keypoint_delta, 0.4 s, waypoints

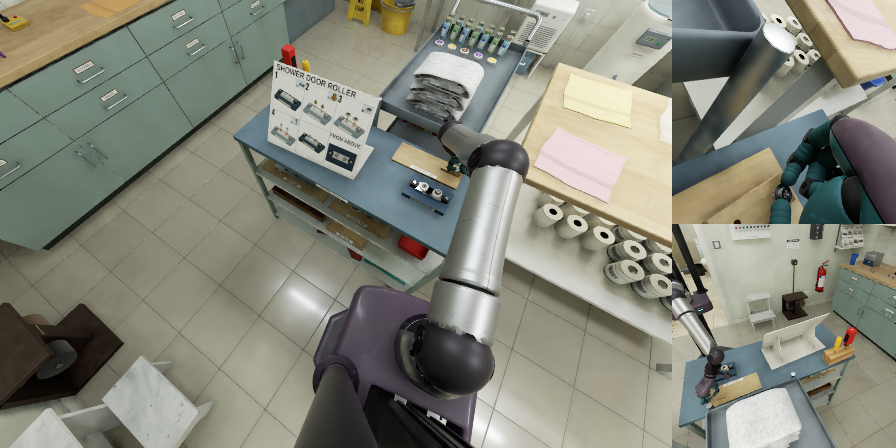R 476 774 610, 0 100 0, 100 0 0, 5, tips 17 31 106, 19 59 107, 6 43 73, -10 40 65, -21 39 59. Base. Camera 1581, 0 90 44, 100 0 0

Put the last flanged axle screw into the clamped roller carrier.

R500491499504499501495499501t500504499i500497499m500500495r500500496l501500496
